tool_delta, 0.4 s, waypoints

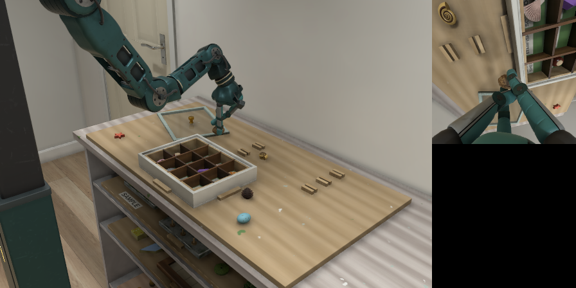R 16 585 1300, -13 99 2, -99 -13 8, 39, tips 0 34 135, 13 8 161, -29 17 164. Base. Camera 694, 0 45 90, 100 1 0

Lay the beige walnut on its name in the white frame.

R625574504499500504485t500500500i500499500m508497499 B500500500
